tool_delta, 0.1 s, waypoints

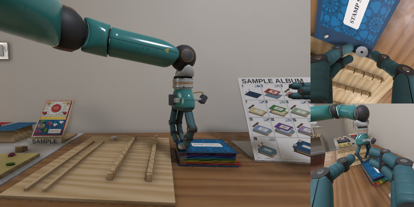R 322 -2 334, -92 0 39, 39 0 92, 26, tips 0 -22 145, 12 21 147, -12 21 146. L 81 139 441, 1 100 0, 31 0 -95, 33, tips 0 25 145, 12 -24 147, -12 -25 146. Base. Head 36 4. Camera 212, 0 8 100, 100 0 0

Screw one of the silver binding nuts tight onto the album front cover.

R501500501500500501499t500500500i500500500m500500500 L501500499500500422499t500500500i500500500m500500500 B500500500 E498501
